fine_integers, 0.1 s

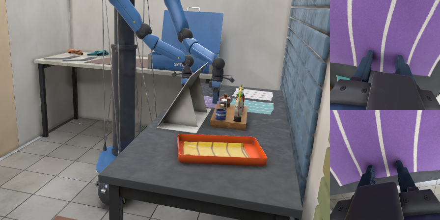R 404 165 14, 0 0 -100, 65 -76 0, 48. L 546 285 13, 0 0 -100, -65 76 0, 51. Base. Camera 2091 -1115 568, -80 53 -29, 55 84 4
40425,16501,1380,29478,10821,23,4832,54574,28550,1349,10903,-29449,-28,5093,0,0,0

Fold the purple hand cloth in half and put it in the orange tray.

40431,16489,1038,29479,10818,28,4833,54585,28556,969,10775,-29492,-29,4798,5,10,1
